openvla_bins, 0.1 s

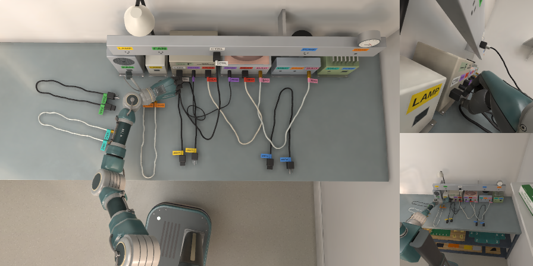R -91 -223 1273, 48 -36 80, 79 -22 -57, 0, tips 15 37 124, 16 55 125, 7 44 68, -10 41 61, -21 40 55. Base. Camera 2125, 0 -13 -99

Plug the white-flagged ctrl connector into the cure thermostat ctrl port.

128 128 128 128 128 128 0 128 128 128 128 128 128 128 128 128 128 128 128 128 128 128 128 128 128
